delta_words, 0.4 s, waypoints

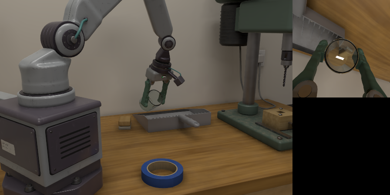R 23 251 939, -20 96 22, -81 -3 -58, 60. Camera 1275, 0 25 97, 100 1 0

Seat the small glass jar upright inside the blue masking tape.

R right 3 up 1 near 157 tipnear 23 cw 5 tipright 14 close 10
